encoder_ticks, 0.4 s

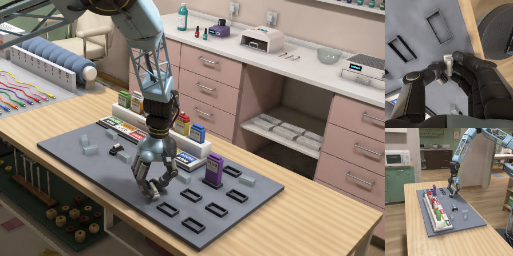R joints 34 59 38 111 -64 36 -126, 646 -40 899, -3 0 -100, -99 12 3, 15, tips 0 -19 175, 30 16 178, 0 19 179, -30 16 178. Torso joints 678. Camera 172 -1129 1692, 43 79 -44, 89 -44 8
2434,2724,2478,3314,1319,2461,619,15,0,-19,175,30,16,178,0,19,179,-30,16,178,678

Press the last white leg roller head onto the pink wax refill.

2442,2710,2489,3318,1334,2471,607,0,0,-14,174,30,14,177,0,13,177,-30,14,177,678
